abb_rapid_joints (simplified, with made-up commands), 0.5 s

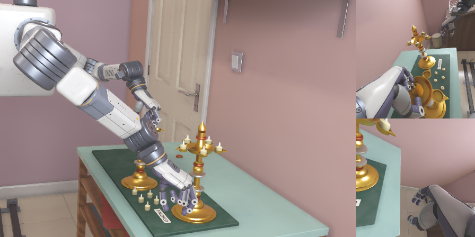R joints 79 98 -118 116 24 -40 87, 378 -521 933, 0 0 -100, 86 -50 0, 34, tips 15 22 124, 24 71 125, 6 72 126, -10 40 66, -21 39 60. L joints 58 24 -74 110 54 -64 35, 442 -75 1024, -18 -14 -97, -65 76 1, 25, tips 16 -19 107, 16 -75 108, 7 -44 74, -10 -41 65, -22 -39 58. Torso joints 824. Base. Camera -83 -1474 1440, 41 88 -24, 91 -40 8
T_ROB_R: MoveAbsJ [78.7,98.2,-118.4,115.6,24.1,-40.2,87.0], v10, fine, tool0;
T_ROB_R: g_MoveTo 34.1;
T_ROB_R: Set_thumb [15.0,22.4,124.5];
T_ROB_R: Set_index [23.7,71.1,125.3];
T_ROB_R: Set_middle [6.2,71.8,125.6];
T_ROB_R: Set_ring [-9.9,40.4,65.9];
T_ROB_R: Set_little [-21.5,39.0,59.6];
T_ROB_L: MoveAbsJ [57.6,24.3,-73.6,109.9,54.5,-63.5,34.6], v10, fine, tool0;
T_ROB_L: g_MoveTo 25.4;
T_ROB_L: Set_thumb [15.9,-19.1,106.8];
T_ROB_L: Set_index [16.5,-75.1,107.5];
T_ROB_L: Set_middle [6.6,-43.9,73.6];
T_ROB_L: Set_ring [-9.8,-41.0,65.2];
T_ROB_L: Set_little [-21.8,-39.4,58.5];
Set_torso [824.3];
Set_base [0.0,0.0,0.0];

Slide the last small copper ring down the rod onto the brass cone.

T_ROB_R: MoveAbsJ [78.7,98.1,-118.4,115.6,24.2,-40.3,86.9], v10, fine, tool0;
T_ROB_R: g_MoveTo 34.0;
T_ROB_R: Set_thumb [15.1,21.9,124.5];
T_ROB_R: Set_index [23.7,71.7,125.3];
T_ROB_R: Set_middle [6.3,72.0,125.6];
T_ROB_R: Set_ring [-9.9,40.5,66.0];
T_ROB_R: Set_little [-21.3,38.9,59.6];
T_ROB_L: MoveAbsJ [61.6,24.6,-70.4,111.6,59.4,-67.6,34.9], v100, fine, tool0;
T_ROB_L: g_MoveTo 22.9;
T_ROB_L: Set_thumb [15.9,-22.1,105.8];
T_ROB_L: Set_index [16.5,-72.1,106.5];
T_ROB_L: Set_middle [6.6,-43.9,73.7];
T_ROB_L: Set_ring [-9.8,-40.0,65.5];
T_ROB_L: Set_little [-20.8,-39.4,59.5];
